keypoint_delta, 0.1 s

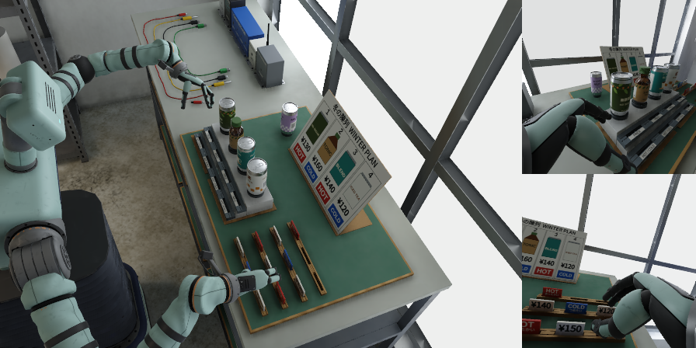R 49 975 482, 30 76 57, 95 -30 -9, 32, tips 12 17 105, 18 61 106, 4 61 106. L -171 973 1076, 8 71 -70, -99 0 -10, 74, tips 13 5 105, 18 -80 107, 4 -84 106. Base. Camera 1089, 3 78 63, 100 -4 0

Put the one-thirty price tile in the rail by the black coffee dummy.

R497507492516499495500503494t501504499i500496499m500498499 L500500500496501500505501501t500500500i500496499m500500500 B500500500
